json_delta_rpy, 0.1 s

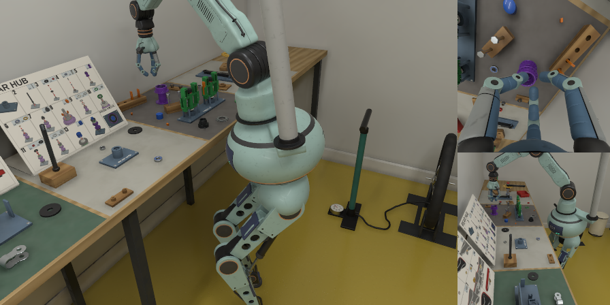R 346 -433 956, 1 -1 -100, 75 -67 1, 22, tips 0 -19 147, 17 9 147, -17 10 147. Base. Camera 109 1106 1428, -4 -86 -50, -100 7 -4

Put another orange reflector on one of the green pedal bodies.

{"arm": {"position": {"x": 23.1, "y": -5.8, "z": -7.8}, "rotation": {"roll": 0.1, "pitch": 0.2, "yaw": -0.7}, "grip": 0.15}}
